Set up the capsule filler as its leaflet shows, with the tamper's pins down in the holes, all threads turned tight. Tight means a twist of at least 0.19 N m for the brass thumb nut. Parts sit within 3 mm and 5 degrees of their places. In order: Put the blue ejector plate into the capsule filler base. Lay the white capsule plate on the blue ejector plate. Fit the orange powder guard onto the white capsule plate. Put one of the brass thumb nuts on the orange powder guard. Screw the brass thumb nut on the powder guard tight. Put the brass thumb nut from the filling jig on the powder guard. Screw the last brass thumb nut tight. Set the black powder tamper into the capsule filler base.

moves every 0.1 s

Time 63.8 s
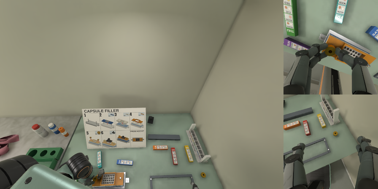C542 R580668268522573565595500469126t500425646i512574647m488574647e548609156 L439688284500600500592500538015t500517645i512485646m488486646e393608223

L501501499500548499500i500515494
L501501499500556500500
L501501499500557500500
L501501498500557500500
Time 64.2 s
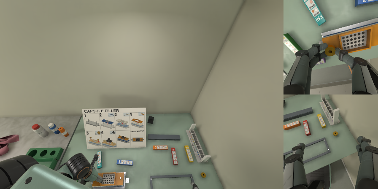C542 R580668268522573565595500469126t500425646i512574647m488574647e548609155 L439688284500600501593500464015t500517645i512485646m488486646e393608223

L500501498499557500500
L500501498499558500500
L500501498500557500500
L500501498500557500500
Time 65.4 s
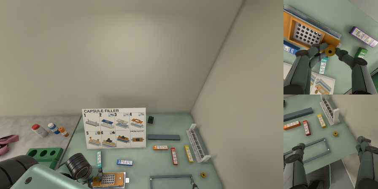C542 R580668268522573565595500469126t500425646i512574647m488574647e548609155 L438688284500600500407500464015t500517645i512484646m488485646e391607224

L499501499500557500500
L499501500499558500500
L500501500499557501500
L500501500500557501500
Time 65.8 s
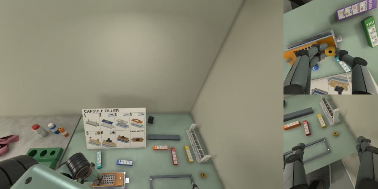C542 R580668268522573565595500469126t500425646i512574647m488574647e548609155 L438688284500600500409500542015t500517645i512485646m488486646e391607224

L500501500500557500500
L500501500500558500500
L500501500500557500500
L500501500500558500500
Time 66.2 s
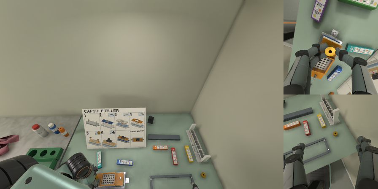C542 R580668268522573565595500469126t500425646i512574647m488574647e548609156 L438688284500600500468500595015t500517645i512485646m488486646e391607224

L500501500500557501500
L500501500500557501500
L501501500500554500500
L500501500500536500500
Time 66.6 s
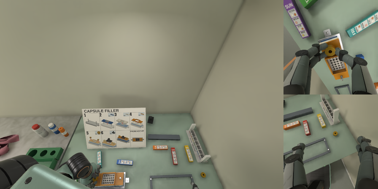C542 R580668268522573565595500469126t500425646i512574647m488574647e548609156 L438689284500600500541500591015t500517645i512484646m488486646e392608224

L500501500500515500500
L500501500500503500500
hold
Lt500487495i500511496m500511496
L500500500500499500500t500495499i500504499m500504499
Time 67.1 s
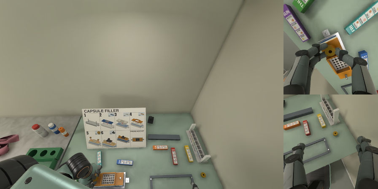C542 R580668268522573565595500469126t500425646i512574647m488574647e548609156 L438689284500600500546500589015t500517645i512484646m488486646e392608224

L499500499500497500500t500501500i500499500m500499500
L499500499500492500500t500502500i500498500m500498500
L500500499500484500500t500503500i500497500m500497500
L500500500500467500500i500496500m500497500
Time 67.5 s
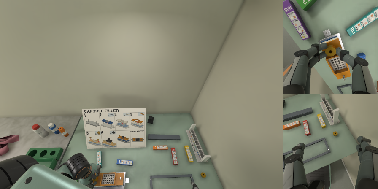C542 R580668268522573565595500469126t500425646i512574647m488574647e548609155 L438688284500600500535499594021t500521646i512482647m488483646e392607223

L500500500500452500500t500501499
L499500500499444500500t500501499
L500499500499442500500
L500499500500443500500m500498500
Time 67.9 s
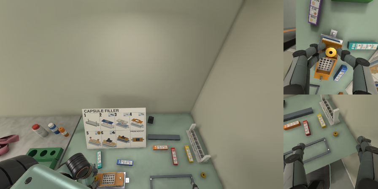C542 R580668268522573565595500469126t500425646i512574647m488574647e548609156 L438689284500600500464500593025t500522645i512480647m488481646e392607224

L500499500500442500500i500499500
L500500500500441500500t500500501m500498500
L501500500500441500500m500498500
L501500500500441500500
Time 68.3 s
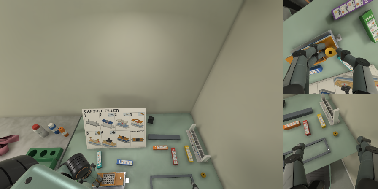C542 R580668268522573565595500469126t500425646i512574647m488574647e548609155 L438689284500600500407500537027t500523645i512479647m488479646e392607224

L500499500500441500500
L500499500500442500500
L501499500500443500500
L501500500500442500500
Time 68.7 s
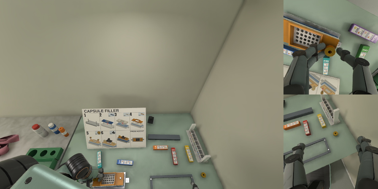C542 R580668268522573565595500469126t500425646i512574647m488574647e548609155 L438689284500600500410500457027t500523646i512479647m488478646e392607223

L501500500500441500500
L501500499500442500500
L501499499500443500500
L501499500500442500500
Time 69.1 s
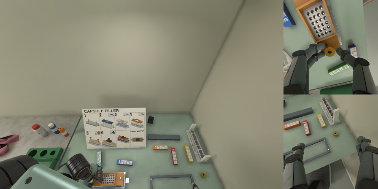C542 R580668268522573565595500469126t500425646i512574647m488574647e548609155 L438689283500600500471500404027t500523646i512479647m488478646e392607223

L500500501500443500500
L501500501500442500500
L501499500500442500500
L501499500500442500500
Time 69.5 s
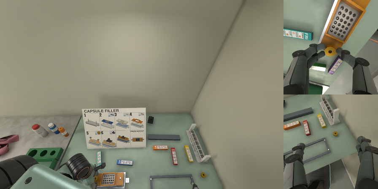C542 R580668268522573565595500469126t500425646i512574647m488574647e548609155 L438689283500600500550500414027t500523646i512479647m488478646e393608223

L500500500500442500500
L501500501500442500500
L501499501500442500500
L501499501500442500500
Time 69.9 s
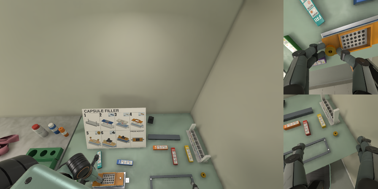C542 R580668268522573565595500469126t500425646i512574647m488574647e548609155 L438689284500600500598500478027t500523646i512479647m488478646e393608223

L500500500500442500500
L500500500500441500500
L500500500500445500500
L500499501500465500500
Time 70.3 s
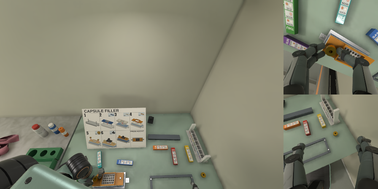C542 R580668268522573565595500469126t500425646i512574647m488574647e548609155 L438689284500600500583500556027t500523646i512479647m488478646e392607223

L500499500500486500500
hold
L501500500
hold
